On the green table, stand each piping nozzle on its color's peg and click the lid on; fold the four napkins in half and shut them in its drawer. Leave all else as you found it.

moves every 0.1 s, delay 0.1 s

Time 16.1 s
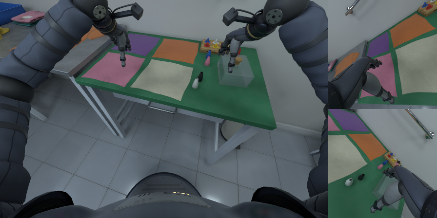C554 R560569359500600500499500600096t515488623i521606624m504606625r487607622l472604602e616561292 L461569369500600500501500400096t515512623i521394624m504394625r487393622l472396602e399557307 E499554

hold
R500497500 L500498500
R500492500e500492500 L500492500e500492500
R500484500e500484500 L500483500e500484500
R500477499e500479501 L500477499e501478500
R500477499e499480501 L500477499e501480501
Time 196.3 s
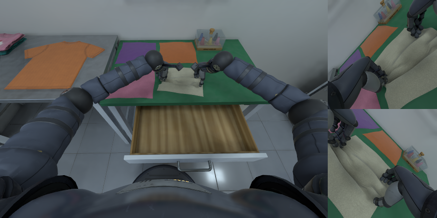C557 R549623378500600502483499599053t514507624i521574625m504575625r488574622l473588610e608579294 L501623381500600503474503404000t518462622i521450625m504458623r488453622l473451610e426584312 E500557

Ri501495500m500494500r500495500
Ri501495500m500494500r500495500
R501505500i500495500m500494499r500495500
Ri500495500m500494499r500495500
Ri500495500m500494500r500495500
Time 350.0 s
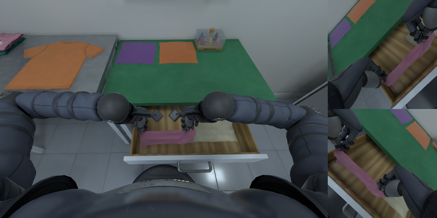C557 R522616300500595469478530593000t516546623i523553626m504547626r487547622l472549609e606585292 L479616299501595469479470407000t515457624i522449626m505451626r488453621l472451609e393574300 E500557

hold
hold
hold
hold
hold
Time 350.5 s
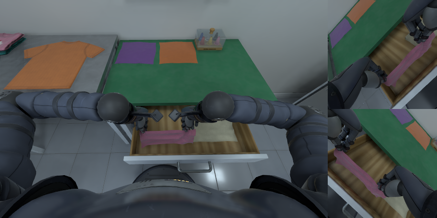C557 R522616300500595469478530593000t516546623i523553626m504547626r487547622l472549609e606585292 L479616299501595469479470407000t515457624i522449626m505451626r488453621l472451609e393574300 E500557

hold
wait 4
R500503500 L500502500
R500506500501500500500 L500506500501500500500
R500508500502500500500 L499509501502500500500
R500510501502500500500 L499511501502500500500
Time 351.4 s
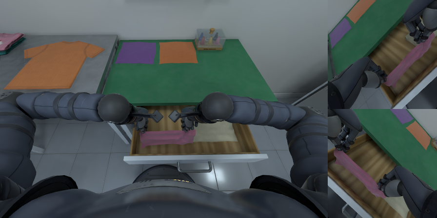C557 R522618300500595470478529593000t516546623i523553626m504547626r487547622l472549609e606586291 L479618300501595470479471407000t515457624i522449626m505451626r488453621l472451609e393576299 E500557

R499513503502500500500 L499513502502500500500
R499515505503500500500 L499515504503500500500
R500514507505500500500 L500514507504500500500
R500513509505500500500 L500513510505500501500
R500512511505500500500 L500512511506500500500
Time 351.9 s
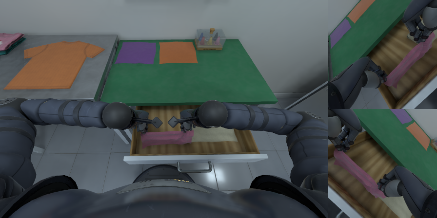C557 R522625303500597476478523595000t516546623i523553626m504547626r487547622l472549609e607589288 L478625302500597476479476405000t515457624i522449626m505451626r488453621l472451609e392580297 E500557

R500511512505500500500e502500497 L500511511505500500500
R500511512505500500500e502500498 L499511512505500500500
R500511512505500500500 L500511512505500500500
R500511511505500500500 L500511511505500500500
R500511511505500500500 L500511512505500500500
